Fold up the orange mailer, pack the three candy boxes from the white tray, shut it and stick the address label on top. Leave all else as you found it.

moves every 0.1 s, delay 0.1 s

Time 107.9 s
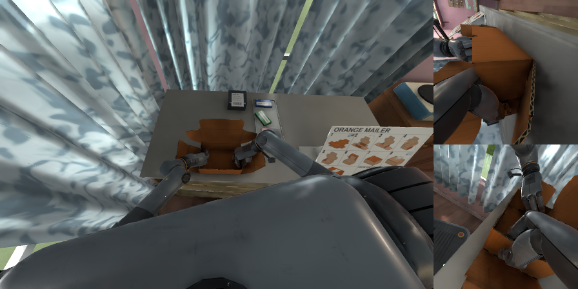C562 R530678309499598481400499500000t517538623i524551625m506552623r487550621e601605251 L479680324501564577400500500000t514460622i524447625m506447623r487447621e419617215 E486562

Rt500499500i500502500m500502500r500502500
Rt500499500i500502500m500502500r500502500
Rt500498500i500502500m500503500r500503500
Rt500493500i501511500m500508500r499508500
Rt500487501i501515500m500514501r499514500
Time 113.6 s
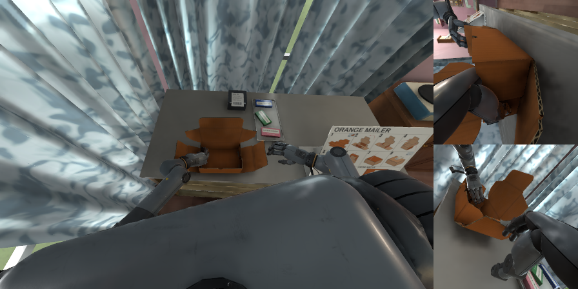C562 R573665314462588529425453545060t517508624i527585625m506585625r484585621e596600213 L479680324500564576400500500000t514460622i524447625m506447623r487447621e420617215 E486562

hold
R502491505499498499500
R504480507498496497500
R502471508498494495500
R495467508497491494500
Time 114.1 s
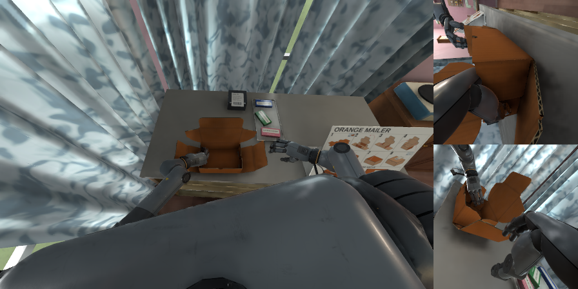C562 R574659316464590526421456543060t517508624i527585625m506585625r484585621e598598214 L479680324500564576400500500000t514460622i524447625m506447623r487447621e420617215 E486562

R482470506496488493500e521484511
R470476502497486492500e520485513
R463480500497485492500
R461482501497486493500 L497512500
R458486504502487492500
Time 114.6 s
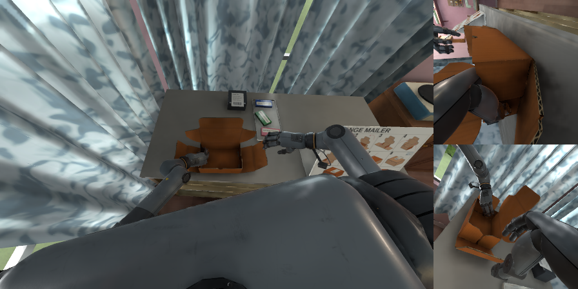C562 R559644316473595512407471523060t517508624i527585625m506585625r484585621e610590223 L479680324500564576400500500000t514460622i524447625m506447623r487447621e420617215 E486562

R455492508507488492500
R452496511509489493500
R454498513510490493500
R464499519508493495500
R477501524504496497500
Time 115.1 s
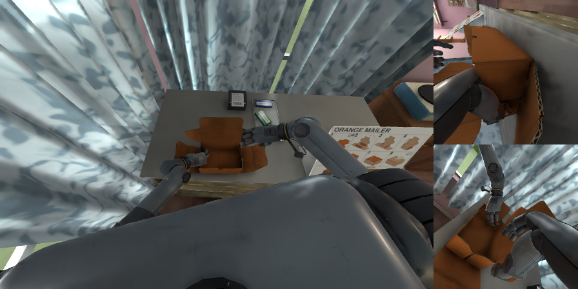C562 R537641322483596522402482501060t517508624i527585625m506585625r484585621e611593237 L479680324500564576400500500000t514460622i524447625m506447623r487447621e420617215 E486562

R489503526
R496503525
R499503524
R499504523
R500504520r500501500
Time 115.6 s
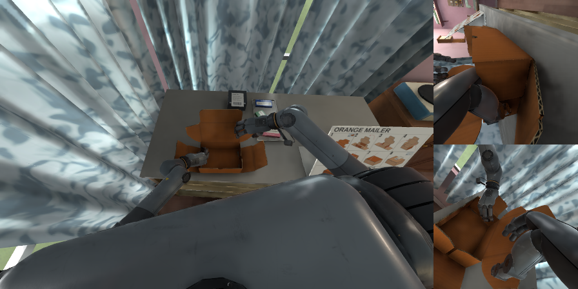C562 R534643334483596523401483499060t517508624i527585625m506585625r484584621e609597249 L479680325500564577400500500000t514460622i524447625m506447623r487447621e420617215 E486562

R500503516
R499502510
R499501505
hold
Rr500502501
R500501501
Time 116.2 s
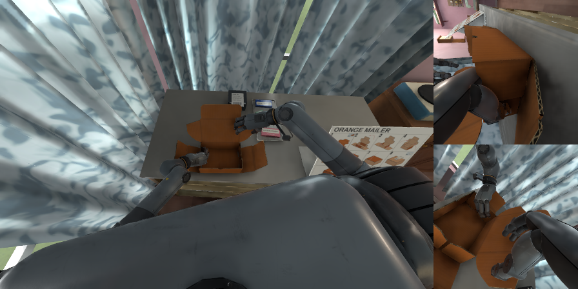C562 R534643337483596523401483499060t517508624i527585625m506585625r484585621e608598252 L479680325500564577400500500000t514460622i524447625m506447623r487447621e420617215 E486562

R503502492500500500500
R507503481
R514504470499501500500
R520505466498504501500r500499499
R525506474495509502500
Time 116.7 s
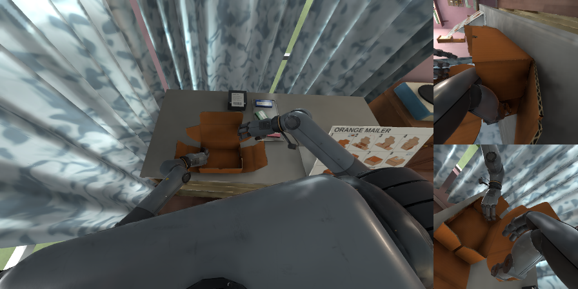C562 R540644325483596523402482502060t517508624i527585625m506585625r484587622e611593239 L479680324500564576400500500000t514460622i524447625m506447623r487447621e420617215 E486562

R529507485493513504500
R531508493491515505500r500499500
R533509495491516505500
R533509495493516505500
R531509494496516505500
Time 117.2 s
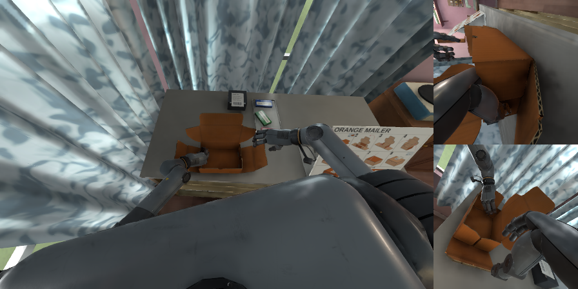C562 R557648319480597515408476531060t517508624i527585625m506585625r484585621e610590223 L479680324500564576400500500000t514460622i524447625m506447623r487447621e420617215 E486562

R530510495499517505500
R529510496502517505500
R528511496503517505500
R525513496503517505500
R519522497504513506500
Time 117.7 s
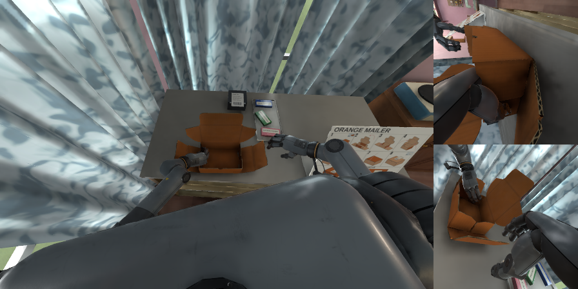C562 R571652316476594524423467555060t517508624i527585625m506585625r484585621e604590211 L479680324500564576400500500000t514460622i524447625m506447623r487447621e420617215 E486562

R512532499505508506500
R505534501505504505500
R500528502503501504500
R498516502
hold
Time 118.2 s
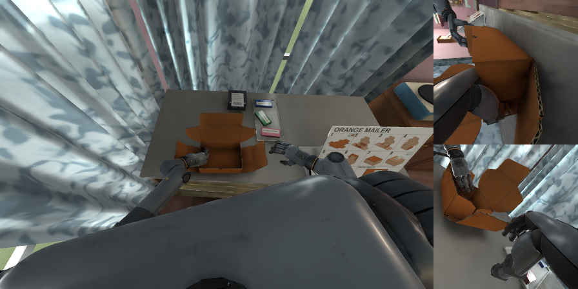C562 R575667316470589533433455559060t517508624i527585625m506585625r484585621e594598209 L479680324500564576400500500000t514460622i524447625m506447623r487447621e420617215 E486562

R499501501500500500500
hold
hold
R494504502501498501500
R487507503502496503500
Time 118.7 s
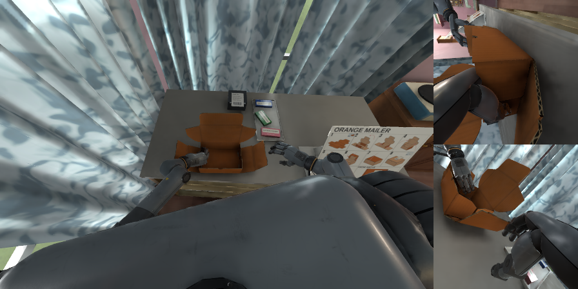C562 R574668315469589534433454558060t517508624i527585625m506585625r484585621e593599209 L479680324500564576400500500000t514460622i524447625m506447623r487447621e420617215 E486562

R479510504503494505500
R475512505504492506500
R472511505505491506500
R472507505505489506500
R473499506504486506500
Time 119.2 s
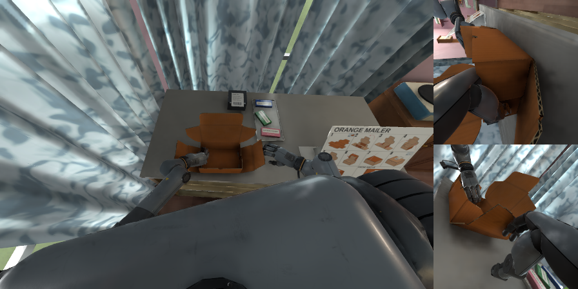C562 R561672317455582535430443543060t517508624i527585625m506585625r484585621e589606216 L479680324500564576400500500000t514460622i524447625m506447623r487447621e420617215 E486562

R474492508503484506500
R477491508501482506500
R480494508500481505500
R481496508501481504500
R481497509501482504500
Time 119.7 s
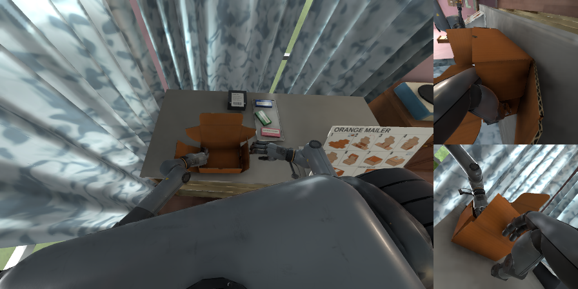C562 R548668320437575520427434517060t517508624i527585625m506585625r484585621e592610231 L479680324500564576400500500000t514460622i524447625m506447623r487447621e420617215 E486562

R479496508500484504500
R476495507500486503500
R472496505500490503500
R470498504500493502500
R474501503500497501500
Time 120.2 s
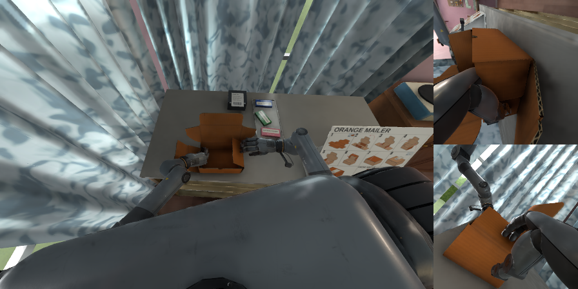C562 R535666321430571505429430500060t517508624i527584625m506585625r484585621e590612243 L479680324500564576400500500000t514460622i524447625m506447623r487447621e420617215 E486562

R481503503
R489504501i500501499
hold
hold
R500501502
R499502502499500499500t500502500i500496501m500497500r500497500
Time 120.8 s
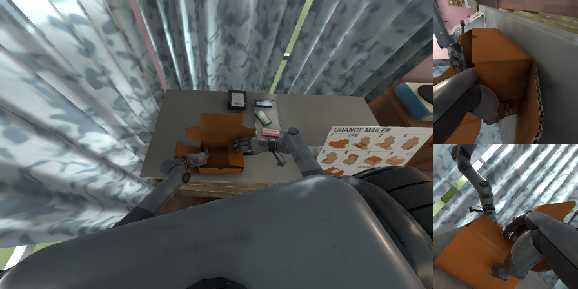C562 R530666321429571505429429499061t517508624i527586624m506585624r484585621e588614244 L479680324500564576400500500000t514460622i524447625m506447623r487447621e420617215 E486562

R496504500500500493500t500504500i499494501m500495500r500495500
R492506499501500486500i499494501e510494492
R493507498501501483500t500504500i500499500m500499500r500495500
R495507500501501483500t501506500i500497500m500499500r500496500
R496508500501501483500
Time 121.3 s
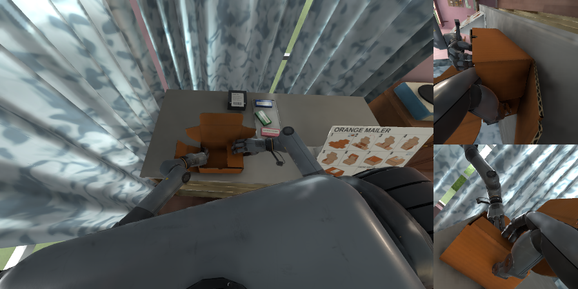C562 R528669321447584507415447499053t517513624i527582625m506582624r485579621e592611241 L479680324500564577400500500000t514460622i524447625m506447623r487447621e420617215 E486562

R497508501501501483500t500505500i500495500m500497500r500497500
R498508501502501483500t500504500i500494500m500496500r500497500
R498508501502500482500t500504499r500496500
R499509501502500482500t500505499i500495499m500496499r500496500
R499510502502500483500t500505499i500495499m500496499r500496500
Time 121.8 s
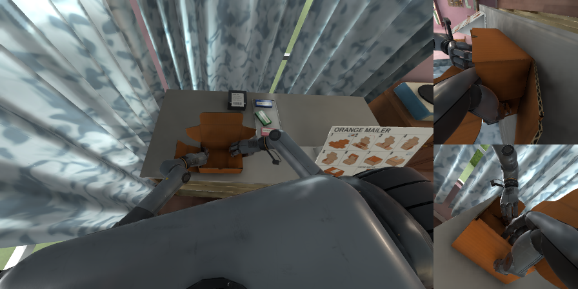C562 R528673320476597510403476499041t517520623i526576625m506578624r485574621e596608241 L479680325500564577400500500000t514460622i524447625m506447623r487447621e420617215 E486562

R499509502501500487500i500496500m500496500r500496500
R500505502501500493500t500503500i500496500
Rt500502500m500498500r500498500
Rt500503500i500496500m500498500r500497500
R500501502t500503500i500496500m500497500
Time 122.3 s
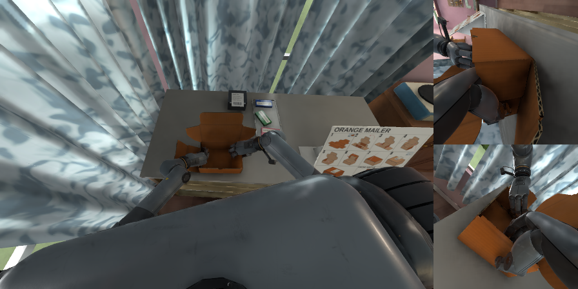C562 R529675321488599512401488499033t517524623i526573624m506573624r485569621e596608242 L479680325500564577400500500000t514460622i524447625m506447623r487447621e420617215 E486562

Ri500495500
R500500502499500502500t500503500m500497500r500498500
Rt500504499i500494499r500497500
R500503501500500496500t500506499m500497500
R500507501502500488500t500507499i499493499m500497500r500497500
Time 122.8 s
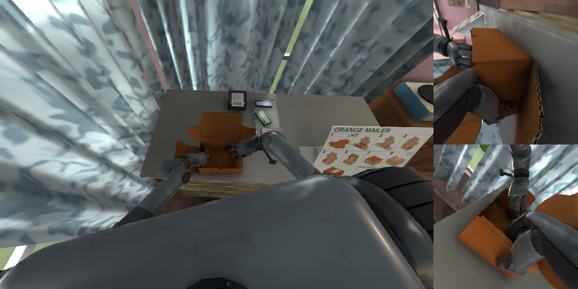C562 R529675320487598512401487499028t517526623i526570625m506570624r486566621e596608242 L479680324500564577400500500000t514460622i524447625m506447623r487447621e420617215 E486562

R500508501502500487500t501507499
R500508501502501489500t501507498i500494499m500497499r500498500
R502510502501500491500t501508498i499493499m500497499r500498500
R503511501501500492500t501509498m500497499r500498499
R504512501501500492500i499493499r500498499
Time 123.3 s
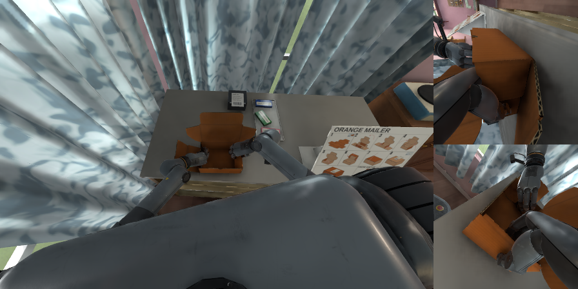C562 R530678321507598516400507499018t517531622i525566624m506566623r486563621e595609243 L479680325500564577400500500000t514460622i524447625m506447623r487447621e420617215 E486562

R504512501501500493500t501509498i499492498m500498500r500498499
R503510501501500495500t501509498i499492498m500497500
Rt501510498i499491498m500497500
Rt501510497m500497499r500499500
Rt501512496i499491498m500496499
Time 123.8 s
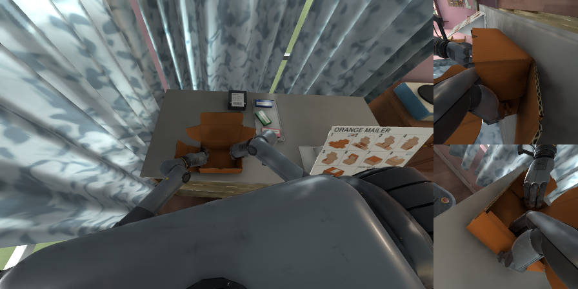C562 R530679321513597518401514499013t517534622i525564624m506564623r486562620e594610243 L479680325500564577400500500000t514460622i524447625m506447623r487447621e420617215 E486562

Rt501513496i499490498m500496499r500498500
Ri499489497m500496499
Rt502514495i499489497m500496499
Rt502516495i499488497m500495499r500498499
R503506502499500498500t502517494i499488496r500497499
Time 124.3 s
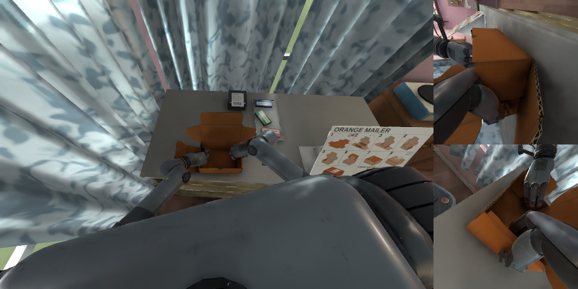C562 R531679321513597518401514499010t517535622i525562624m506562623r486560620e594610243 L479680325500564577400500500000t514460622i524447625m506447623r487447621e420617215 E486562

R504506502499500496500t503518493i499487496m500495498
R504506502t503519493i499486496m500494498
hold
Rt503519493i499485495m500493498
hold
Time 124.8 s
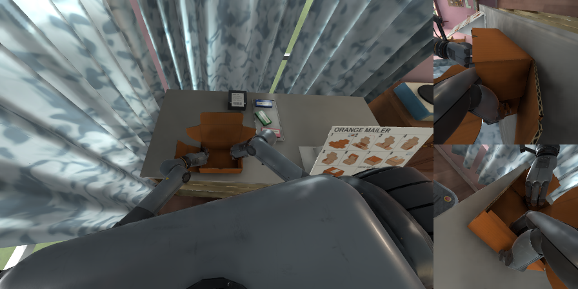C562 R531679321516597518401516499007t517538621i525561624m506561624r486560620e594610244 L479680325500564577400500500000t514460622i524447625m506447623r487447621e420617215 E486562

Rt503520492i499484494m500493497r500497499
Rt503521491
hold
Rt504523490i499483493m500492497
Rt504525489i498481493m500491496r500497499
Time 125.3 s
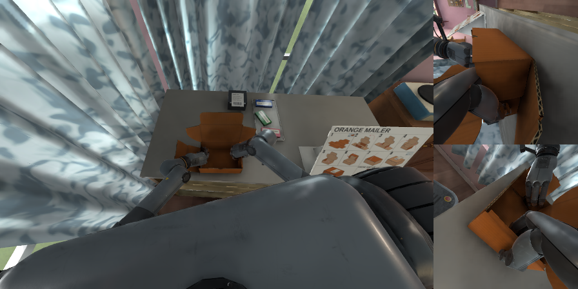C562 R531679321516597518401516499006t517538621i525561624m506561624r486559620e594610244 L479680325500564577400500500000t514460622i524447625m506447623r487447621e420617215 E486562

hold
Rt505526488i498480492m500490496
hold
Rt505527487i498479491r500496499
Rt505528486i498478491m500489495
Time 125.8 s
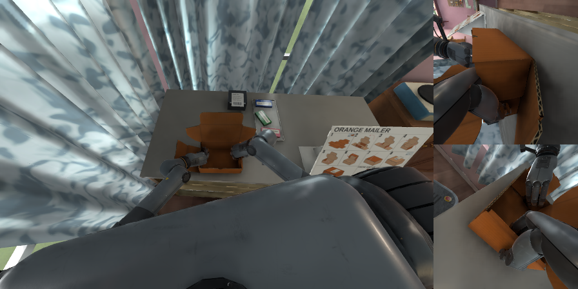C562 R531679321516597518401517499004t517539621i525560624m506560624r486559620e594610244 L479680325500564577400500500000t514460622i524447625m506447623r487447621e420617215 E486562

R502505503501500500500t504523490i499482493m500491496r500497499
R502504503504500503500t503516494i499486495m500493497r500498500
R503503504507500507500t503511496i499489496m500495498r500499500
R503502506510499510500t502508498i499491497m500496498
R503501508512499511500t502506499i500492498
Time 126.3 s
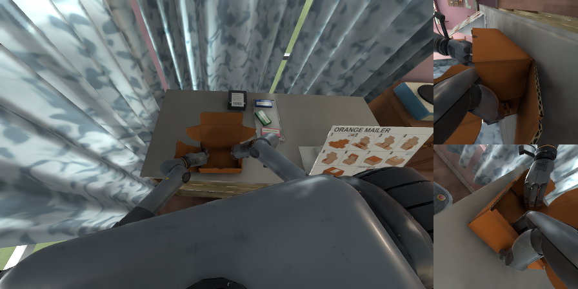C562 R531679321507596526400507500005t517538621i525560624m506560624r486559621e596608239 L479680325500564577400500500000t514460622i524447625m506447623r487447621e420617215 E486562

R503500508513499512500t502504499i500493498m500497498
R503500507514500512500t502504499i500494498
R503500508516502511500t501503499i500496498m500497499
R503500508516503510500i500496499m500498499
R502500508516503509500t500502499i500497499e506493492
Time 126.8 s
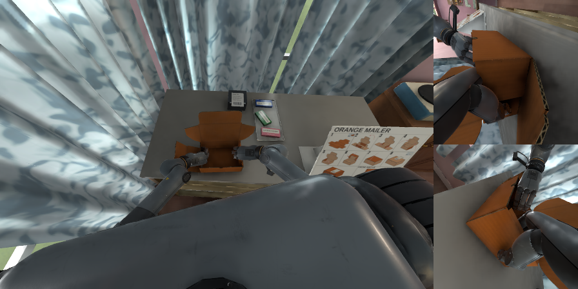C562 R531679324488586549401487499006t518536622i525559624m506560624r486562622e600604232 L479680325499565576400500499000t514460622i524447625m506447623r487448621e421617215 E486562

R502500509515502508500i500498500e508493498 L498513498
R503500508512502507500t499503500e509493504
R503501507507502504500i500499500m500498500r500496498e507494505
R503501506504502502500
hold
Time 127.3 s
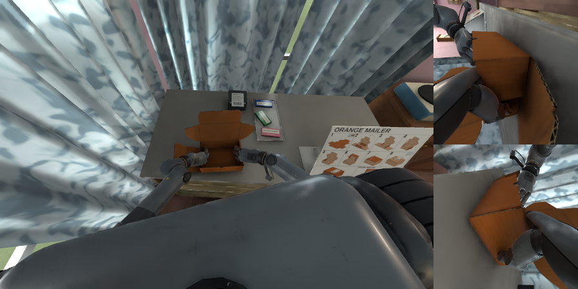C562 R532679325482576563402478499008t517535623i525558624m506561624r486564622e604601232 L479680325499565576400500499000t514460622i524447625m506447623r487448621e421617214 E486562

R502499505i500498500m500496499
hold
Rt500504499
R502502505r500496498
R501505505
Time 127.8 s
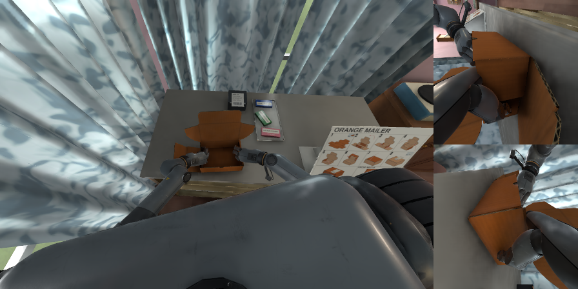C562 R532679326482575563402478499008t517535623i524558625m506561625r486564622e604601233 L479680325499565576400500499000t514460622i524447625m506447623r487448621e421618215 E486562

R500507505t499504499
R500508505
R499510504
R499511504
R500512504t501505498i500498499r500499500
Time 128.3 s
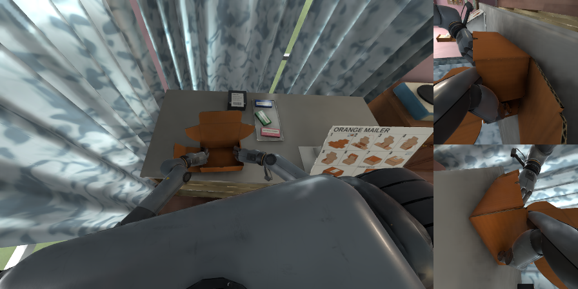C562 R531680326482575563403477500007t516535623i524557624m506559624r486563620e603602234 L479680325499565576400500499000t514460622i524447625m506447623r487448621e421618216 E486562

R500512504
R499512504
R499512504
R499512504
hold
hold
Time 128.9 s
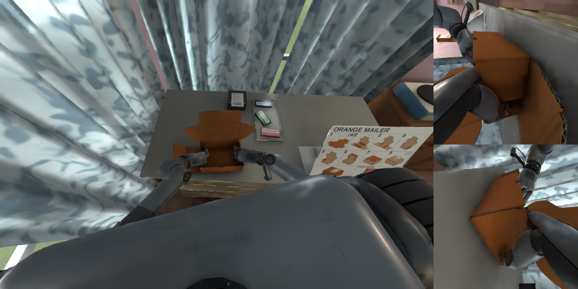C562 R531681327482576562403477500007t515534623i524556624m506559624r486563621e603602235 L479680326499565576400500499000t514460622i524447625m506447623r487448621e421618216 E486562

R499512504t503505499m500499500
R499513504
R499514504t502504500
hold
Ri500500501
R499514504i500501500
hold
Rt502504499 L498514498
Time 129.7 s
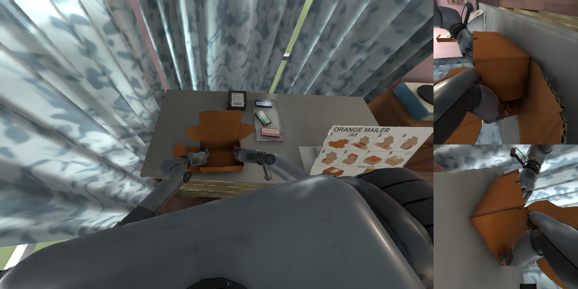C562 R531681327482577562403477500008t515533623i524556624m506559624r486563621e603602235 L479680326499565576400500499000t514460622i524447625m506447623r487448621e421618216 E486562

hold
hold
R499514505
R499514506t502504499
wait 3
R498514507
R498514508
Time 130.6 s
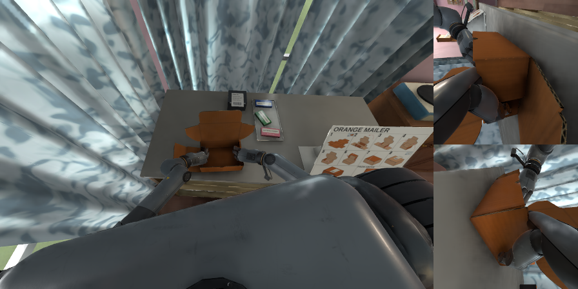C562 R531681327482577562403477500008t515533623i524557624m506559624r486563621e603602236 L479680326499564576400500499000t514460622i524447625m506447623r487448621e421618216 E486562

hold
R499513508
hold
hold
hold
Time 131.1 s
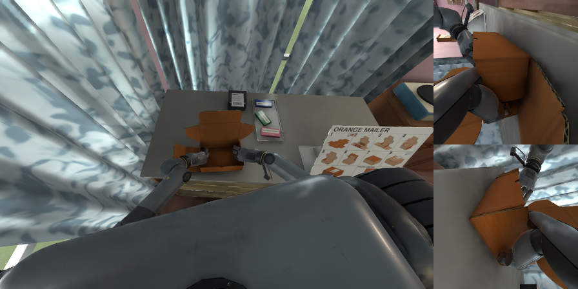C562 R531681328482577562403477500008t516533623i524557624m506559624r486563621e603602236 L479680326499564576400500499000t514460622i524447625m506447623r487448621e421618216 E486562

R499513507
R499513508
hold
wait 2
R499511507502499497500
R498507505501499495500
